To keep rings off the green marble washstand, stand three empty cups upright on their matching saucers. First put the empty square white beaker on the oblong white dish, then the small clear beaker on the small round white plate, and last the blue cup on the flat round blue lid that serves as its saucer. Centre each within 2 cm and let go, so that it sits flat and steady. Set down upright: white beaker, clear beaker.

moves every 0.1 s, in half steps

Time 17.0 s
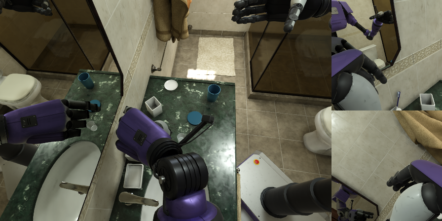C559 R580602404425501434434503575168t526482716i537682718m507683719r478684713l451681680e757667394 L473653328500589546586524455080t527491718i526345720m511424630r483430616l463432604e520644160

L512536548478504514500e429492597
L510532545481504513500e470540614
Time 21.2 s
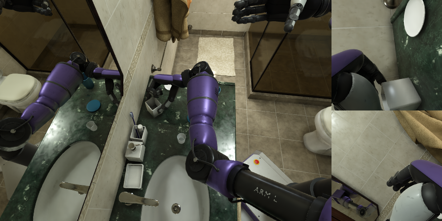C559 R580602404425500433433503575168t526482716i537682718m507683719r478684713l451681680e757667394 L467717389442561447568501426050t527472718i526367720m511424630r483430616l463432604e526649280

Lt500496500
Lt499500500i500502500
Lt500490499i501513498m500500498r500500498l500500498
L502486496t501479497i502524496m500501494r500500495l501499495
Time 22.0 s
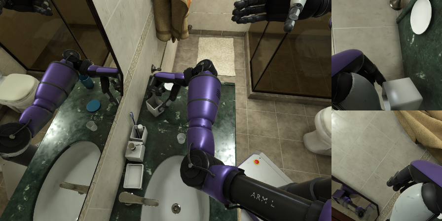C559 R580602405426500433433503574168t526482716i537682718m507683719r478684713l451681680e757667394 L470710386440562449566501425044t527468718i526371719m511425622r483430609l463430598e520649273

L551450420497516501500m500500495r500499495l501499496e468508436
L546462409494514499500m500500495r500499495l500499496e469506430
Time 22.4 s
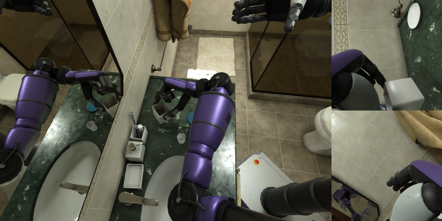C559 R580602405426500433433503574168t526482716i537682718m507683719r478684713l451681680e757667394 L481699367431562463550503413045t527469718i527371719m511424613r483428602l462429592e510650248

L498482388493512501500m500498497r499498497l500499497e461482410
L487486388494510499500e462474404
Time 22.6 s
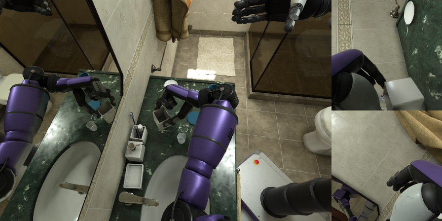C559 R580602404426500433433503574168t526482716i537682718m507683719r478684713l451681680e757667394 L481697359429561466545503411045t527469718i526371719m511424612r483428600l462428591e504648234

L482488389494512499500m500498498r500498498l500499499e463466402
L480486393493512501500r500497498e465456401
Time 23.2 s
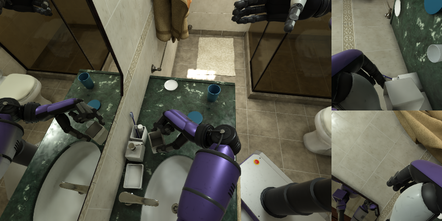C559 R580602404426500433433503574168t526482716i537682718m507683719r478684713l451681680e757667394 L476693324422560482524502403046t527469718i526371719m511421610r483424598l461427589e493628192

L483488405496512500500
L482490407498512499500
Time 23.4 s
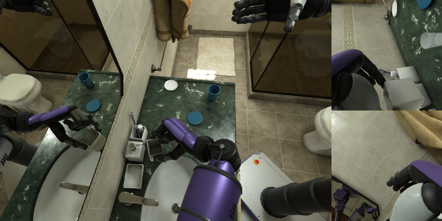C559 R580602404426500433433503574168t526482716i537682718m507683719r478684713l451681680e757667394 L474692314421560486518501402046t527468718i526371719m511421610r483424598l461427589e491617180

L478494407498512499500
L465502410497514501500
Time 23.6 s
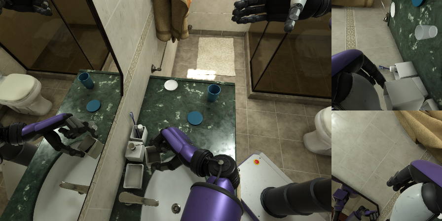C559 R580602404426500433433503574168t526482716i537682718m507683719r478684713l451681680e757667394 L472691305421560491512501401046t527468718i526371719m511421610r483424598l461427589e491605169

L454512416497514501500
L435528431498508499500
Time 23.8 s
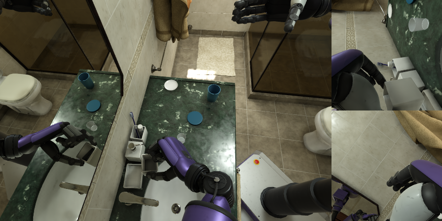C559 R580601404426500433433503574168t526481716i537682718m507683719r478684713l451681680e757667394 L468692297420559496506501400046t527469718i526371719m511421610r483424598l461427589e491592161

L420542453498502499500
L417550474
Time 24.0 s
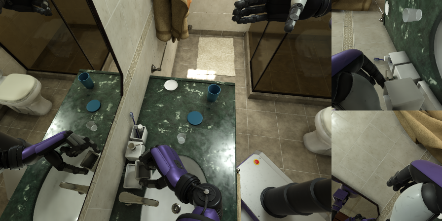C559 R580601404425500433433503575168t526481716i537682718m507683719r478684713l451681680e757667394 L459697292420560497504501400046t527468718i526371719m511421610r483424598l461427589e491586158

L424548488
L443536495
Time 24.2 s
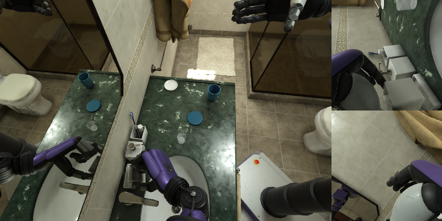C559 R580602404425500433434503575168t526482716i537682718m507683719r478684713l451681680e757667394 L453702290420560496505500400046t527469718i526371719m511421610r483424598l461427589e491587159

L460522496
L479510497
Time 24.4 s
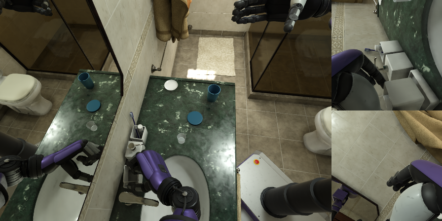C559 R580602404425501433433503575168t526482716i537682718m507683719r478684713l451681680e757667394 L446706290420560495505500400046t527469718i526371719m511421610r483424598l461427589e491588159

hold
hold
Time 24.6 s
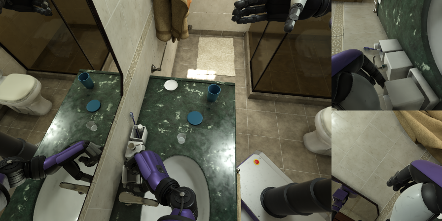C559 R580602404425501433433503575168t526481716i537682718m507683719r478684713l451681680e757667394 L445707290420560496505500400046t527468718i526371719m511421610r483424598l461427589e491588159

hold
L497502501501510498500
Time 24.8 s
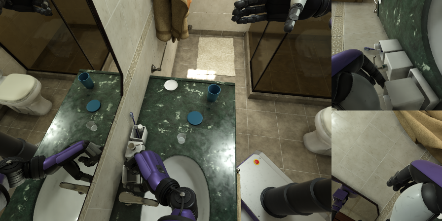C559 R580602404425501433433503575168t526482716i537682718m507683719r478684713l451681680e757667394 L445706290420560496505500400046t527468718i526371719m511421610r483424598l461427589e491588159

L493506501501518498500
L494510499
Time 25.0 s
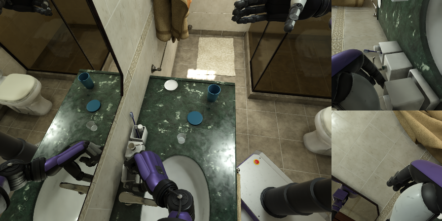C559 R580602404425500433433503575168t526482716i537682718m507683719r478684713l451681680e757667394 L444707291420560501499500400046t527468718i526371719m511421610r483424598l461427589e491586158

L500514496
L504514497500502500500
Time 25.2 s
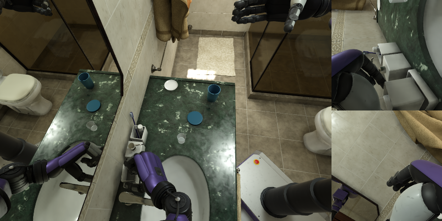C559 R580602404425501433433503575168t526482716i537682718m507683719r478684713l451681680e757667394 L444709291421561503497500400046t527468718i526371719m511421610r483424598l461427589e492586158

L502514496t501476496i503524496
L502512496t500492499i501508499
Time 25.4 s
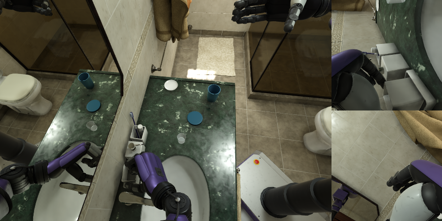C559 R580602404425500433433503575168t526482716i537682718m507683719r478684713l451681680e757667394 L444710292420560503496500400046t527469718i526371719m511421610r483424598l461427589e492587158

L502510496t500501500i500499500l500500501
L502506496t500502500i500498500l500500501
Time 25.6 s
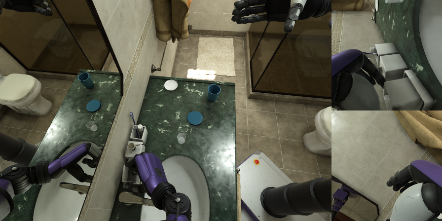C559 R580602404425501433433503575168t526482716i537682718m507683719r478684713l451681680e757667394 L443712292420560503496500400048t527470718i526370719m511421610r483424598l461427589e492588159

Lt500503500i500497500l501500500
Lt500503500i500497500l501500500
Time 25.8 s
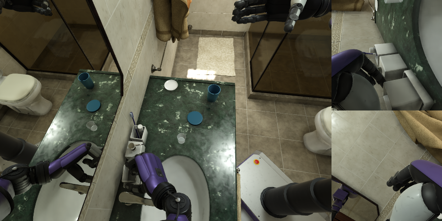C559 R580602404425500433433503575168t526482716i537682718m507683719r478684713l451681680e757667394 L444712291420560503496500400051t526472718i526368719m511421610r483424598l461427589e492588159

Lt500506500i500493500m500502509r500503507l501503506
Lt500504500i500495500m500501510r500502506l501501506
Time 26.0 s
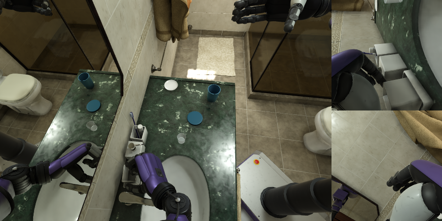C559 R580602404425501433433503575168t526482716i537682718m507683719r478684713l451681680e757667394 L444713291420560503496500400055t526474718i526365719m511422612r483426600l461428591e492588159

Lt500501500m500500510r500503511l502503510
L511488496m499500510r500501507
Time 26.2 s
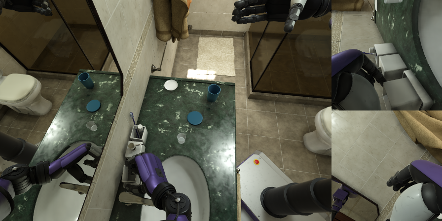C559 R580602404425500433433503575168t526482716i537682718m507683719r478684713l451681680e757667394 L444713291420560503496500400058t526476718i526362719m511422620r483427606l462430597e492588159

L522468495t500499500m499501509r499499506l500500503
L539450497503498499500t500499500r500500504l500500503
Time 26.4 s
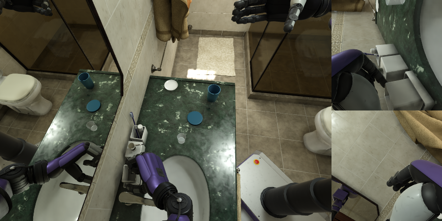C559 R580602404425501433433503575168t526482716i537682718m507683719r478684713l451681680e757667394 L446710291420561503496500400057t526476718i526362719m511423627r483428610l462431601e492586158

L554438499504496495500m500501503
L553444501509492491500r500501502
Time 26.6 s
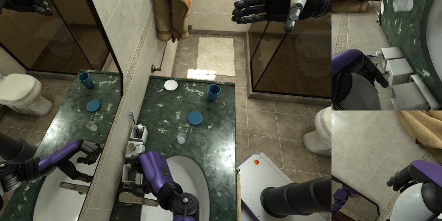C559 R580602404426500433433503574168t526482716i537682718m507683719r478684713l451681680e757667394 L450705291421561504497502400056t526475718i526362719m510424629r483428613l462431602e492582157

L540460504517486484500m500500501r500501502l501501502
L531478506521482479500t500495500i500505500r500501502
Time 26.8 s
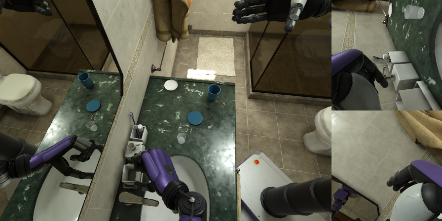C559 R580602404426500433433503574168t526481716i537682718m507683719r478684713l451681680e757667394 L457699292425566504502509400056t526475718i526362719m511424630r483429614l462431603e492579156

L529486505522482477500
L532490507524482478500t500495500i500505500r500501501
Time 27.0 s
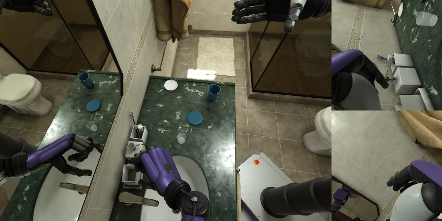C559 R580602404425500433433503574168t526482716i537682718m507683719r478684713l451681680e757667394 L460698293432573505510517402050t526471718i526366719m511424630r483429615l463432604e492578156

L533492509523482480500m500500499
L532496511523482480500t500490499i501510499m500500496r500500496l501499497
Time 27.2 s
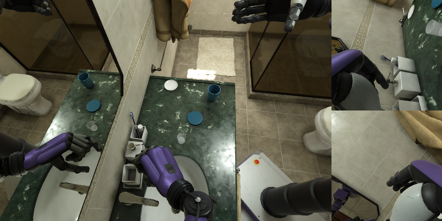C559 R580602404426500433433503574168t526481716i537682718m507683719r478684713l451681680e757667394 L464697295437578508519524405048t527469718i526367719m511424630r483430616l463432605e492578156

L530500512522482477500t500498500i500503500m501500500r500500499l501500500
L528504511522482477500t500501500i500498500m500500502r500500501l500500501
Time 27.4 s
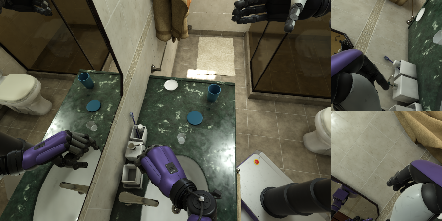C559 R580602404425500433433503575168t526482716i537682718m507683719r478684713l451681680e757667394 L467698296442581510525529408040t526464717i527373719m511424627r483430613l463431603e492579156

L531504510524482478500
L533504509524482478500
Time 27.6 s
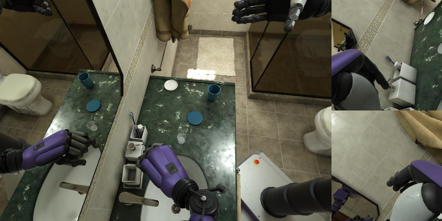C559 R580602404425500433433503575168t526482716i537682718m507683719r478684713l451681680e757667394 L471698298451586515537536414045t527467718i527369719m511424630r483430615l462432604e492581156

L531506508521484479500
L531506510521484479500
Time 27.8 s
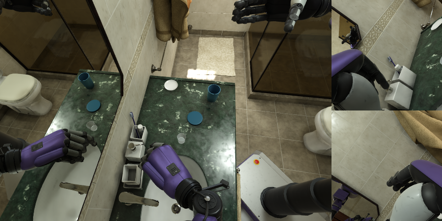C559 R580602404425500433433503575168t526482716i537682718m507683719r478684713l451681680e757667394 L475699300457588519546540420045t527468718i527368719m511424630r483430615l462432604e492582156

L531506510524482478500e496540518
L531506510524482478500e498542514
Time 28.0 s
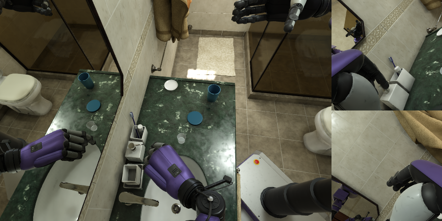C559 R580602404425501433433503575168t526482716i537682718m507683719r478684713l451681680e757667394 L479700302464590525555542428045t527468718i527368719m511424630r483430615l462432604e492584157

L529506509521482479500e499546515
L530510508519482478500
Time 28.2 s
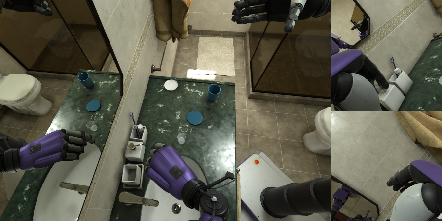C559 R580602404425500433433503575168t526482716i537682718m507683719r478684713l451681680e757667394 L482701303469590530563543436045t527468718i527368719m511424630r483430616l462432605e492587157

L531506510524484478500
L531508508524484478500
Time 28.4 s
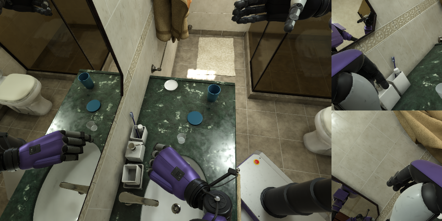C559 R580602404425501433433503575168t526482716i537682718m507683719r478684713l451681680e757667394 L486701305475589537571543444045t527468718i527368719m511424630r483430616l462432605e493589157

L531508508522482477500
L531508508522482477500
